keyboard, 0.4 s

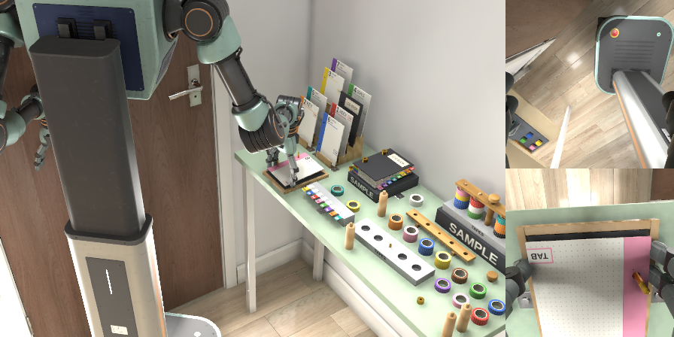R 74 1176 1610, -7 100 -4, -51 0 86, 100, tips 0 -60 146, 12 58 147, -12 57 147. L -579 1067 1505, -1 100 0, 98 1 -20, 126, tips 0 75 145, 12 -74 147, -12 -74 147. Base. Camera 1206, -1 58 81, 100 2 0

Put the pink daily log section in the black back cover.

R> z9 thumb 0 -10 0 index 0 9 0 middle 0 9 0
